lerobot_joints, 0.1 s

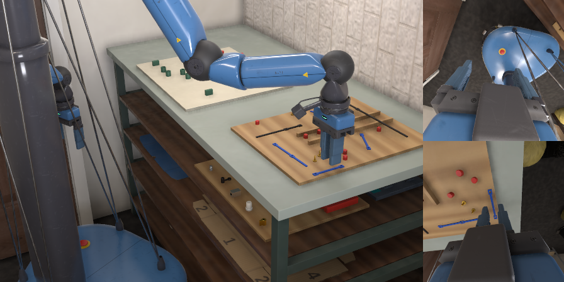R joints 75 25 75 0 -100 -49, 213 -704 829, 0 0 -100, -44 -90 0, 22. L joints 0 -37 99 0 -61 0, 150 216 628, 0 0 -100, 0 -100 0, 94. Torso joints 683. Base. Camera -894 -1244 1508, 69 56 -46, 62 -79 -4
{"right_j1.pos": 74.8, "right_j2.pos": 25.0, "right_j3.pos": 75.0, "right_j4.pos": 0.1, "right_j5.pos": -99.8, "right_j6.pos": -49.0, "right_grip.pos": 23, "left_j1.pos": 0.2, "left_j2.pos": -37.4, "left_j3.pos": 98.8, "left_j4.pos": 0.0, "left_j5.pos": -61.4, "left_j6.pos": -0.2, "left_grip.pos": 100, "t1.pos": 682.9, "forward.pos": 0.0, "left.pos": 0.0, "turn_left.pos": 0.0}

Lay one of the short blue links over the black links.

{"right_j1.pos": 74.8, "right_j2.pos": 25.1, "right_j3.pos": 74.6, "right_j4.pos": 0.1, "right_j5.pos": -99.8, "right_j6.pos": -49.1, "right_grip.pos": 23, "left_j1.pos": 0.1, "left_j2.pos": -37.4, "left_j3.pos": 98.8, "left_j4.pos": 0.0, "left_j5.pos": -61.4, "left_j6.pos": -0.1, "left_grip.pos": 100, "t1.pos": 682.9, "forward.pos": 0.1, "left.pos": 0.1, "turn_left.pos": 0.0}
